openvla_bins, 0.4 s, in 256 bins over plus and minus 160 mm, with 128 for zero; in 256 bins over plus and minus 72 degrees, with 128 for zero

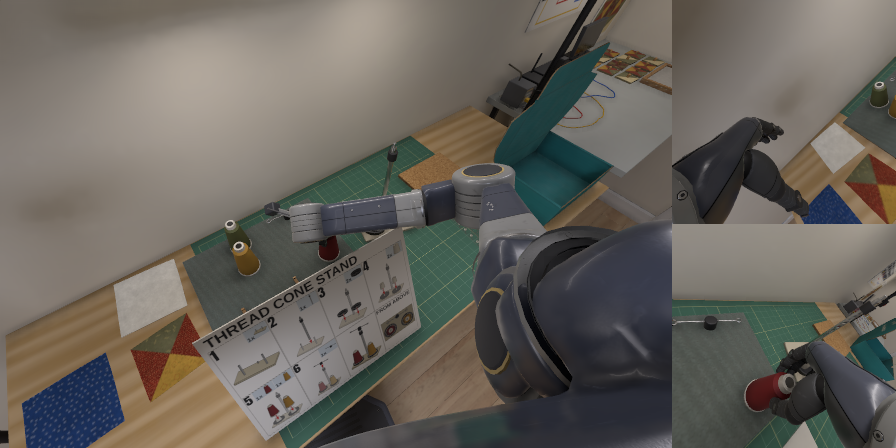R -20 29 759, 0 58 81, 38 -75 54, 34, tips 15 21 124, 24 70 126, 6 70 125, -10 40 61, -21 40 55. L -509 84 388, 0 58 81, 39 75 -54, 96, tips 15 12 123, 21 -106 124, 4 -106 125, -13 -107 122, -28 -104 102. Base. Head -23 54. Camera 735, 0 -58 -81

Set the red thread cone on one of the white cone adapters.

134 117 120 128 128 128 52 128 128 128 128 128 128 128 128 128 128 128 127 128 129 126 128 128 128 128 128 128 255 128 128 128 128 128 128 128 128 128 128 128 128 128 128 128 128 128 128 128 128
